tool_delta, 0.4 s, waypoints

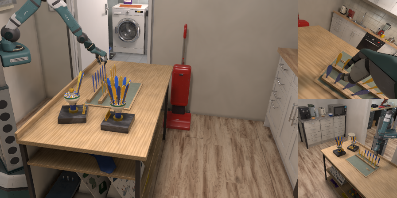R -317 704 1985, 4 96 26, 99 0 -14, 9, tips 15 30 124, 16 63 126, 6 43 74. Base. Camera 882, 1 45 90, 100 -3 0

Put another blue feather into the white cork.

R494498522498500497494t500506499i500494499m500501500 B500500500
